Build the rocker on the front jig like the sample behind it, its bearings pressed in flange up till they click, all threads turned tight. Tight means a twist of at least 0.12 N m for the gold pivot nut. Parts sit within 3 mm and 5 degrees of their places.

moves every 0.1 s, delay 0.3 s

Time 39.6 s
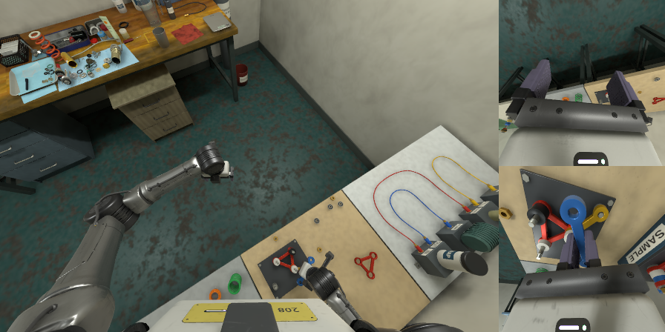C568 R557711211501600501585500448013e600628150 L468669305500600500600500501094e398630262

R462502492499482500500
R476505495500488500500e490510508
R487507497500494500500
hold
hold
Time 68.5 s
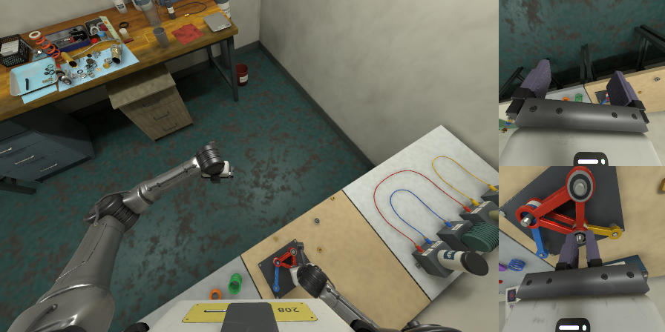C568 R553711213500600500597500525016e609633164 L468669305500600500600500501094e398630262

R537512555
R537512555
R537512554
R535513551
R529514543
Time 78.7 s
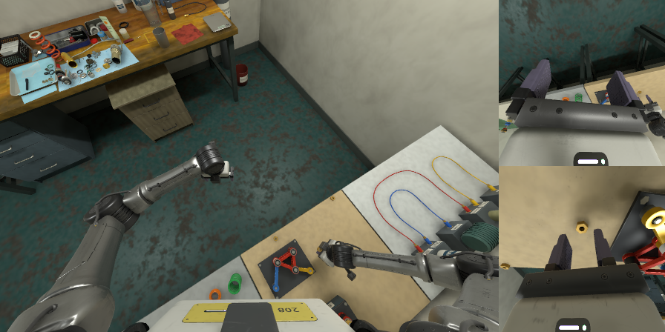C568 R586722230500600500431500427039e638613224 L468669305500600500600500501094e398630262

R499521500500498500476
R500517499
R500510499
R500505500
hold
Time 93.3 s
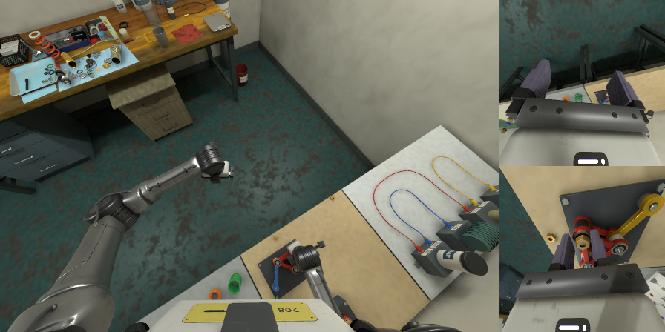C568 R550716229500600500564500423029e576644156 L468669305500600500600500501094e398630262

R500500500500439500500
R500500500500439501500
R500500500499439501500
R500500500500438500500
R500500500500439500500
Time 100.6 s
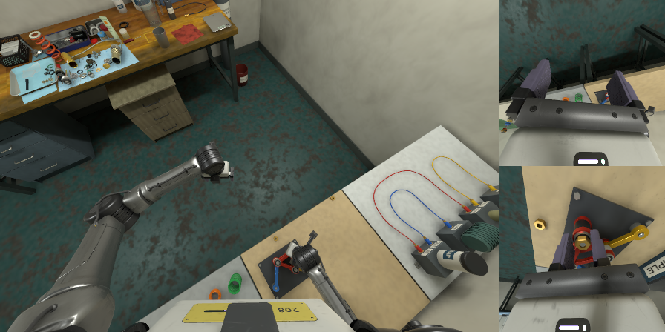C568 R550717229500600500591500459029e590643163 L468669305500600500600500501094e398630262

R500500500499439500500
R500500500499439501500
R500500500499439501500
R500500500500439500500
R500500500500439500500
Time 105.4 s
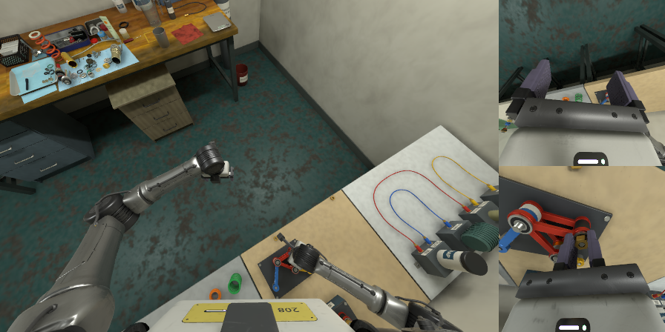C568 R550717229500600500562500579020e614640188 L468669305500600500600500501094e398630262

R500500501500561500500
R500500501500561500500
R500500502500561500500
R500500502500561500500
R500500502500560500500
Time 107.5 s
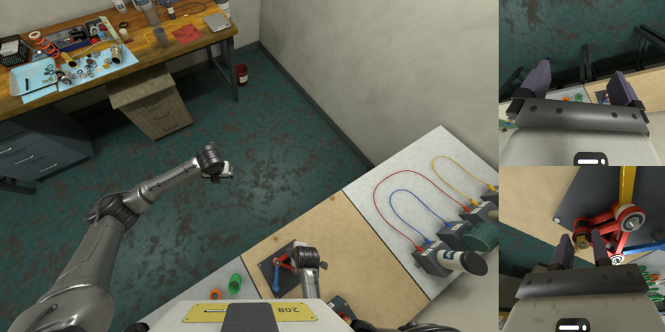C568 R550717229500600500480500402032e548643152 L468669305500600500600500501094e398630262

R496485503500482500507
R494486506500468500500e536503502
R491491508500456501500e549507509
R489496509500447501500e555509517
R487500510500444500500e554510525
R487503510500443500500e551510532
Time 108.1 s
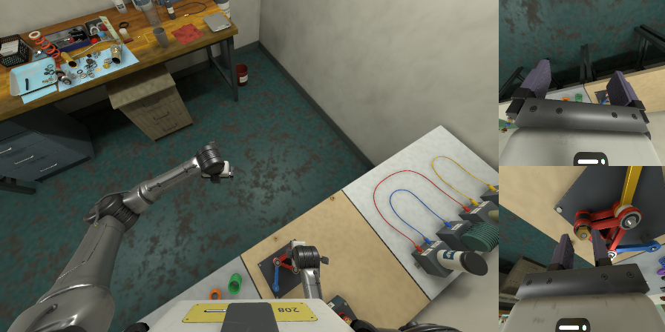C568 R549713230500600500505500400032e555643152 L468669305500600500600500501094e398630262

R488504510500444501500e547509536
R488505509500444501500
R488506509500444500500
R488507510500443500500
R488507510500444501500
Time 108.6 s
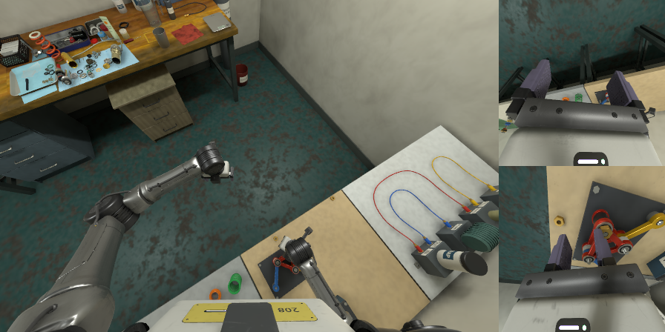C568 R542713235500600500587500451039e582648166 L468669305500600500600500501094e398630262

R489508509500447501500
R489509508500451500500
R490509507500457500500
R492509506499465500500
R495510504499476500500
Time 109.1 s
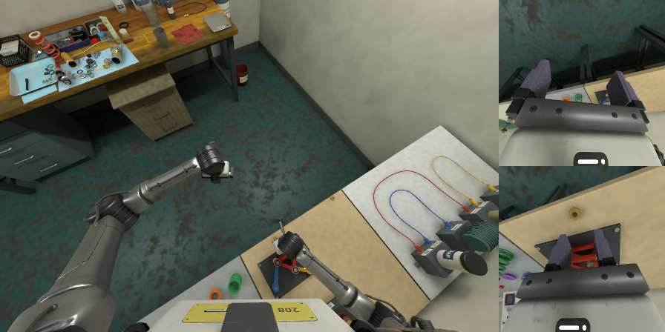C568 R536716240500600500588500548039e597651189 L468669305500600500600500501094e398630262

R497509503500486501500
R499506501500493501500
hold
hold
hold
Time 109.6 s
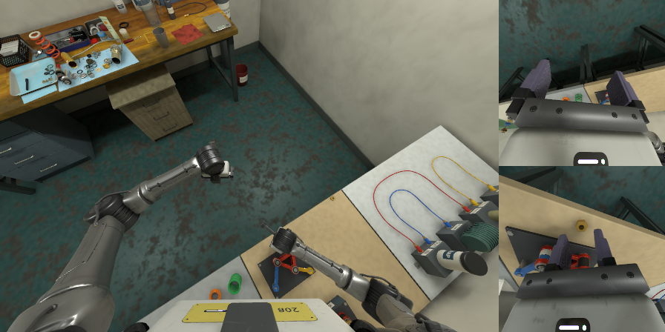C568 R533721243500600500548500587039e599651202 L468669305500600500600500501094e398630262

R500503499500507500500
R500507499500513500500
R499516498500512500500
R499522500500507500476
R500522500500503500500
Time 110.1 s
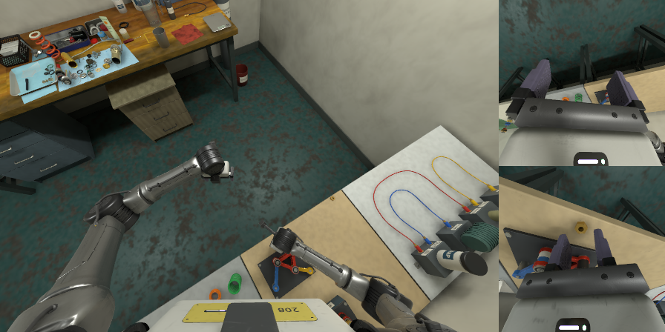C568 R533723242500600500552501585039e599652202 L468669305500600500600500501094e398630262

R500516500
R500508500
hold
hold
hold
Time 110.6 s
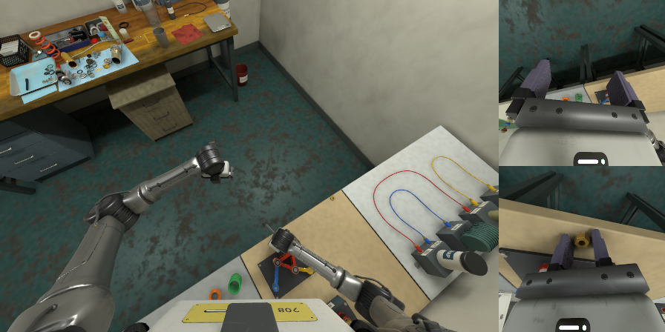C568 R533732242500600500560501580028e594653200 L468669305500600500600500501094e398630262

R500489499500499500500
R501477498500496500492
R504466495500483500500
R507463490500469500500
R509468486500457500500
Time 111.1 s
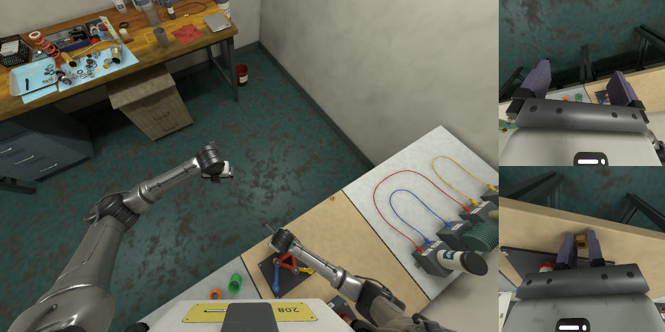C568 R532729242500600500559500581020e595653200 L468669305500600500600500501094e398630262

R510477484500450500500
R510484482500447500500
R511489482500446500500
R511492482500446500500
R511495483500447500500
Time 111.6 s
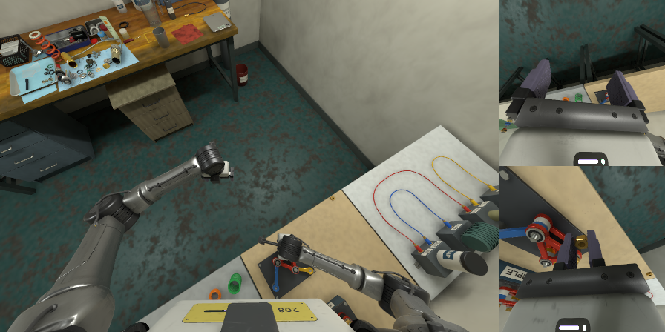C568 R536714236500600500494500600020e608646206 L468669305500600500600500501094e398630262

R511496483500447500500
R511497482500447500500
R510497482500446500500
R510498482500446500500
R510498482499447500500
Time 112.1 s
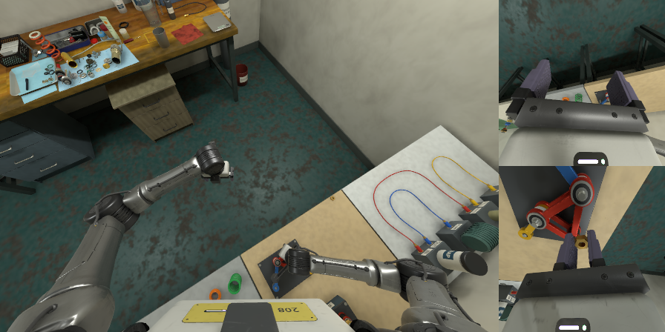C568 R542710226500600500414500551020e618638217 L468669305500600500600500501094e398630262

R511499482499448500500
R511500484500450500500
R509501485500454500500
R507502487500460500500
R506503489500468500500
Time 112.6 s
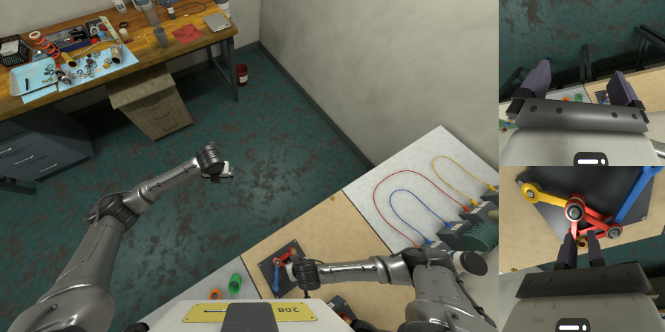C568 R548709217500600500409500458020e623633226 L468669305500600500600500501094e398630262

R504504493500478500500
R502505496499487500500
R501504498499494500500
hold
hold
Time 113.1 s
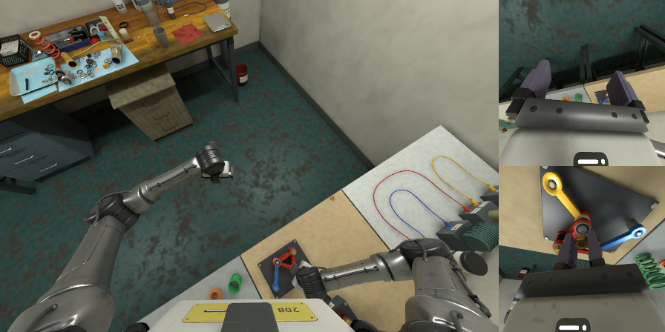C568 R551711211500600500448500415020e622631232 L468669305500600500600500501094e398630262

hold
R500504500
R500509500
R499510500
R500508500501500500500
R500505500
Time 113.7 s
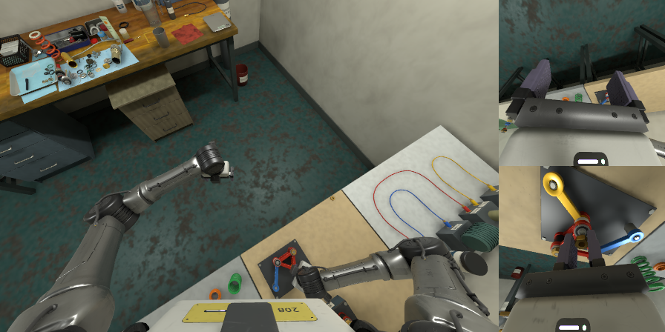C568 R551712211500600499451500413020e622631233 L468669305500600500600500501094e398630262

hold
hold
R500500500500525500500
R500500501500550500500
R500500501500561500500
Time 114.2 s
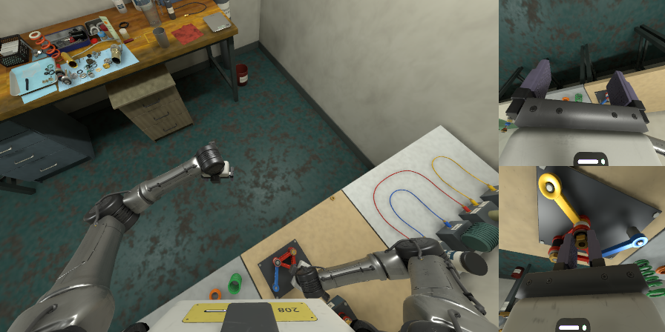C568 R551715211500600500451500413020e621633233 L468669305500600500600500501094e398630262

R500500501500561500500
R500500501500561500500
R501500501500561500500
R501500501500561500500
R501500501500562500500e501500474
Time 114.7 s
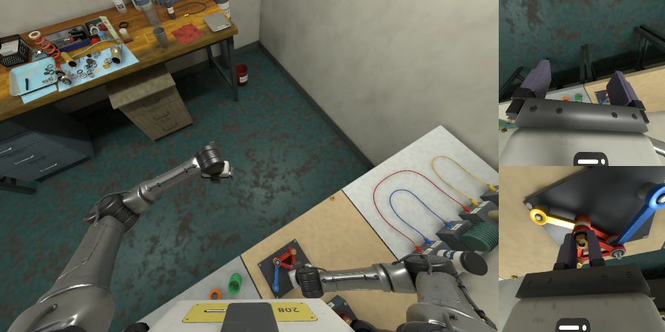C568 R551715211500600500403500474020e624633220 L468669305500600500600500501094e398630262

R501500501500562500500
R501500501500561500500
R501500501500561500500
R501500501500561500500
R501500500500561500500
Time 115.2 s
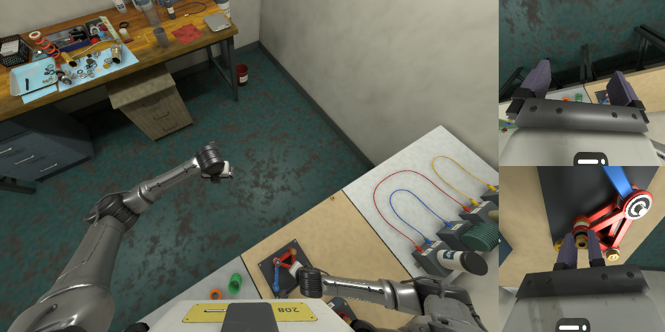C568 R551715211500600500435500576020e624634205 L468669305500600500600500501094e398630262

R501500500500562500500
R501500500500562500500
R501500500500561500500
R501500500500561500500
R500500500500561500500
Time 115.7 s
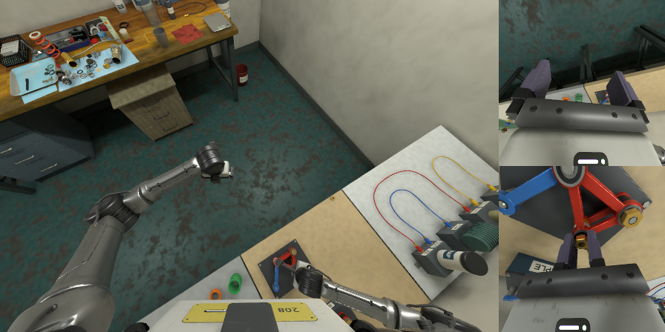C568 R551716211500600500540500592020e621634188 L468669305500600500600500501094e398630262

R500500500500561500500e475500461
R500500500500561500500
R500500500500561500500
R500500501500561500500
R500500501500561501500e449497462
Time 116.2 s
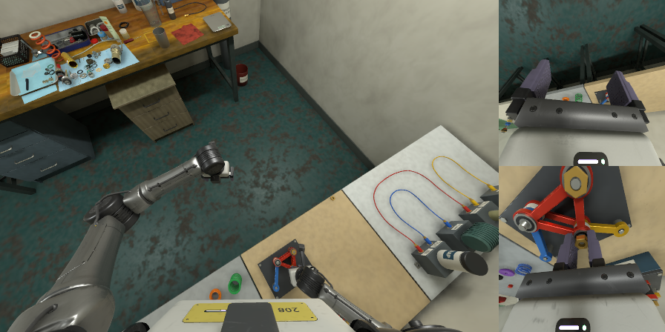C568 R551716211500600500600500504020e611634167 L468669305500600500600500501094e398630262

R500500501500562501500
R500500501500561500500e438497470
R500500501500561500500
R500500501500561500500e431496484
R500500501500557500510
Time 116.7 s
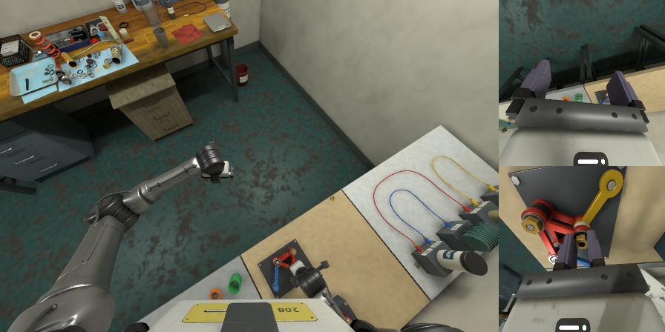C568 R551716211500600500547500412020e586633146 L468669305500600500600500501094e398630262

R500500501500536500509
hold
R500500501500501500500
hold
hold
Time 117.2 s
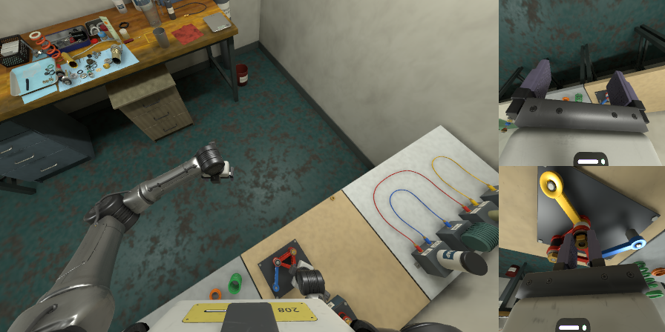C568 R551716211500600500452500412020e553631139 L468670305500600500600500501094e398630262

hold
hold
R500500499500496500500
R500500500500475500500e533502501
R500500500500452500500
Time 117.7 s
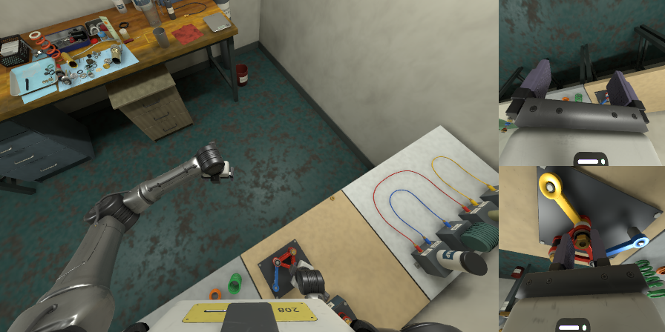C568 R551716211500600500451500413029e552631139 L468670305500600500600500501094e398630262

R502499500500441500500e573505513
R501500500500439500500
R500500500500438501500
R500500500500439501500e563503535
R500500500500439500500
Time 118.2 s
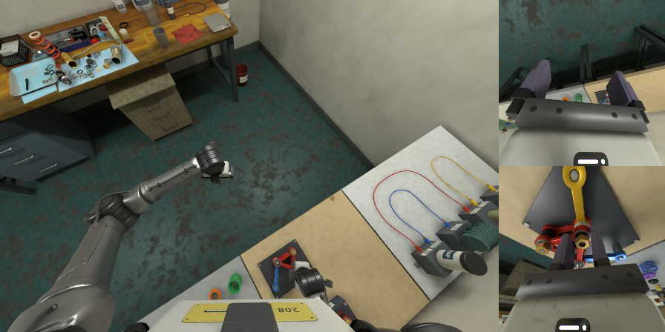C568 R551716211500600500506500400029e572632141 L468670305500600500600500501094e398630262

R500500500500439500500
R500500500500439500500
R501500500500439500500
R500500500499439500500
R500500500499439500500
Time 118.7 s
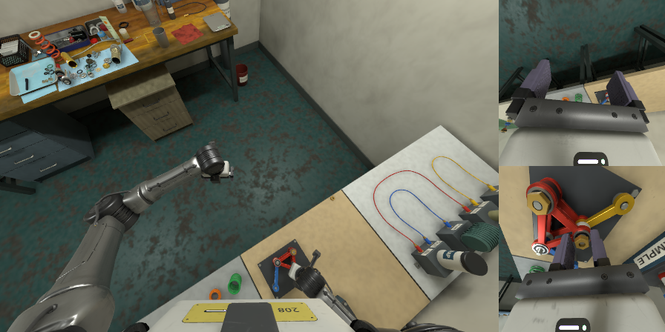C568 R551715211500600501593500462029e603633159 L468669305500600500600500501094e398630262

R500500500500439500500
R500500500500439501500
R499500500500439501500e514499540
R500500501500439500500
R500500500500439500500
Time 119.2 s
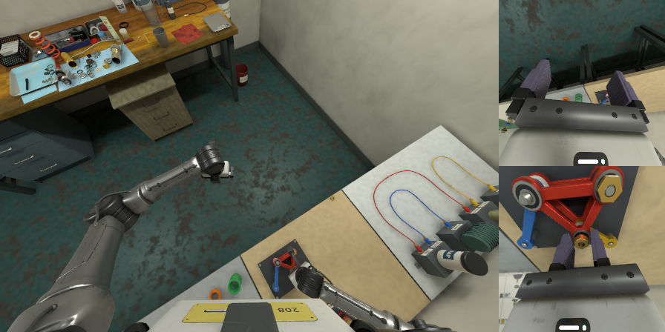C568 R551715211500600500574500567029e618634181 L468669305500600500600500501094e398630262

R500500500500439500500
R500500500500438500500
R500500500500438500500
R500500500500439500500
R500500500500439500500
